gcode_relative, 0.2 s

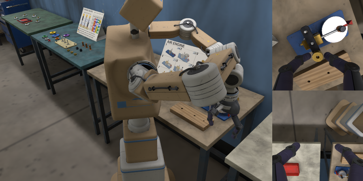R 305 -360 1157, 0 0 -100, -57 82 0, 80, tips 0 -49 146, 0 48 147. L 443 99 961, 0 0 -100, 15 -99 0, 29, tips 0 23 146, 0 -23 147. Base. Camera -28 -1006 1794, 3 83 -55, 99 -7 -7

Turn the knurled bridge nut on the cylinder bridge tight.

T1 G91 G1 X0.0 Y0.0 Z0.0 A0.0 B0.0 C0.0 S80.8
T2 G91 G1 X0.1 Y-0.2 Z-0.3 A-0.1 B0.0 C24.6 S29.1
